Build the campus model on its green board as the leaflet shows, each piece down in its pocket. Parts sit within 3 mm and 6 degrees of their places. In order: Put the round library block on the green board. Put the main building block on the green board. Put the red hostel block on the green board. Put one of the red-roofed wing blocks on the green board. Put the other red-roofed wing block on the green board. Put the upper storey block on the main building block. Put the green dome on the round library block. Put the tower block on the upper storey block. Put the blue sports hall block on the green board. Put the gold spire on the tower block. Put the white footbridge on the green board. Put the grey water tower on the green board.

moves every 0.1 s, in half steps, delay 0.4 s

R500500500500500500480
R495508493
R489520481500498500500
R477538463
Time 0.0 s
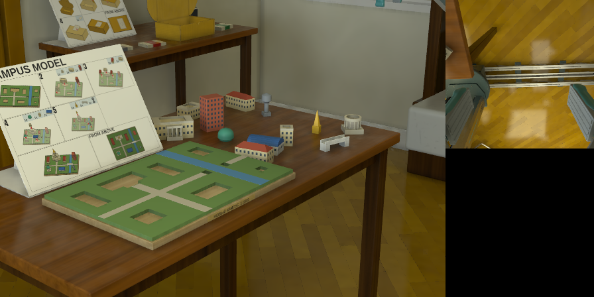C519 R622582802500600500564500577096e625530778

R466554446500496500500
R458570431500494500500
R453578422500492500500
R452582418
R450582416500494500500
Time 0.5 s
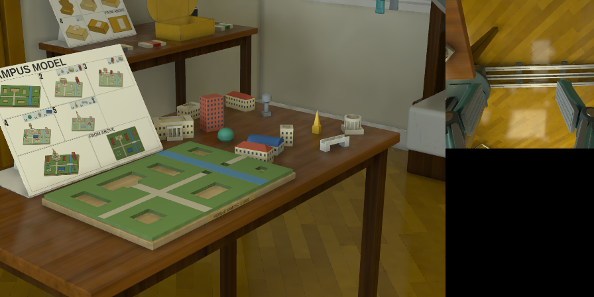C519 R619587797500600500563500578076e622535773

R450584416500494500500
R448584416500492500500
R450584416500492500500
R450582416500492502500
R450582416500494502500
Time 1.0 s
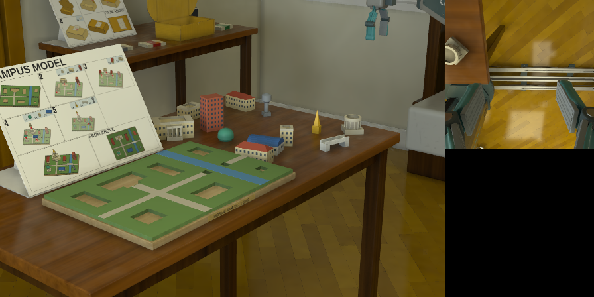C519 R609605780500600500559500581076e614551755

R450584416500494502500
R448584416500494500500
R450582418498494500500
R453578424498494500500
R460574433500494500500
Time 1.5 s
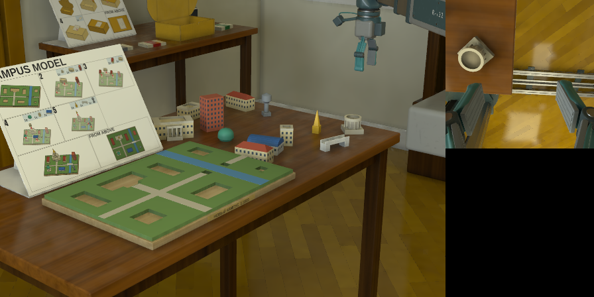C519 R598623762500600500554500584076e606566737

R471564449
R482554468
R492536485
R495520495
hold
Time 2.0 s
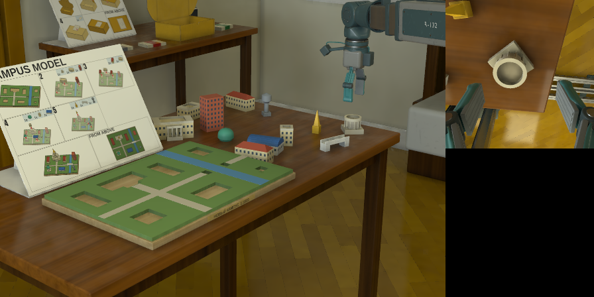C519 R589640746501600500551499586076e598580723

hold
R500500500
hold
R502502500
R510512501
R514524502
